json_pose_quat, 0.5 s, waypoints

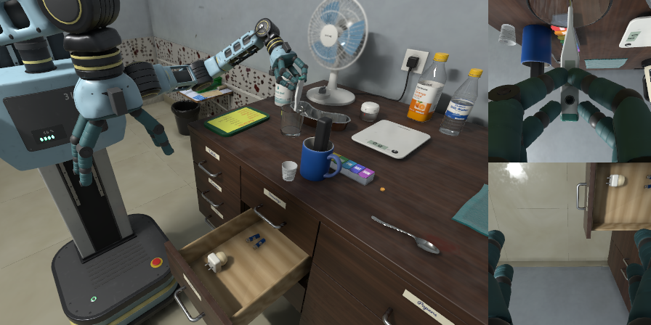R 504 36 977, 0 0 -100, 0 100 0, 112, tips 19 -66 131, 19 66 131, -19 66 131, -19 -66 131. L 353 622 937, 81 -17 -56, 20 98 0, 0, tips 18 5 130, 19 -8 130, -19 -16 131, -19 16 131. Camera 921 -56 1222, -64 53 -56, 63 77 0
{"right": {"position": [0.504, 0.036, 0.977], "rotation": [0.001, 0.000, -1.000, 0.001], "gripper": 0.112, "thumb": [0.019, -0.066, 0.131], "index": [0.019, 0.066, 0.131], "middle": [-0.019, 0.066, 0.131], "ring": [-0.019, -0.066, 0.131]}, "left": {"position": [0.353, 0.622, 0.937], "rotation": [0.469, 0.087, 0.878, -0.048], "gripper": 0.000, "thumb": [0.018, 0.005, 0.130], "index": [0.019, -0.008, 0.130], "middle": [-0.019, -0.016, 0.131], "ring": [-0.019, 0.016, 0.131]}}

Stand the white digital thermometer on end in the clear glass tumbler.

{"right": {"position": [0.505, 0.036, 0.977], "rotation": [0.000, 0.000, -1.000, 0.001]}, "left": {"position": [0.363, 0.620, 0.879], "rotation": [0.473, 0.085, 0.875, -0.050], "thumb": [0.018, 0.006, 0.130], "index": [0.019, -0.007, 0.130], "middle": [-0.019, -0.012, 0.130], "ring": [-0.019, 0.013, 0.130]}}
